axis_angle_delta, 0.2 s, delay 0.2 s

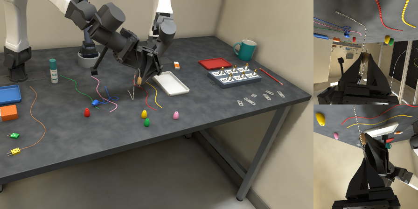R 346 67 150, 9 86 -51, -99 11 0, 3. L 343 97 85, 40 -78 -48, 90 44 4, 19. Camera 1101 -306 582, -69 44 -57, 46 88 12

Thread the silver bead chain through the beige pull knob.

right position: 0.5 -0.4 -2.7; gripper: 0.2
left position: 0.5 -0.2 -0.1; rotation: 0.37 0.93 0.00 0.3; gripper: 1.7
